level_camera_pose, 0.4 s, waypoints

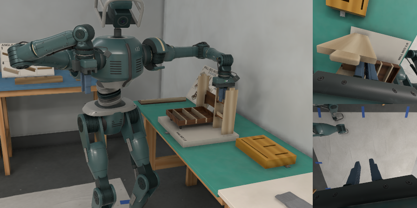R -252 355 1192, 0 100 0, 55 0 -84, 24. L 366 525 1664, 1 100 0, -94 0 -34, 6. Base. Camera 744, 1 32 95, 100 -3 0
R437589548500600500555500416024 L591631666501600500406500466006 B500500500

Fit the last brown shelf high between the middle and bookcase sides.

R437589548499600500555500416024 L592632666500600500406500465000 B500500499
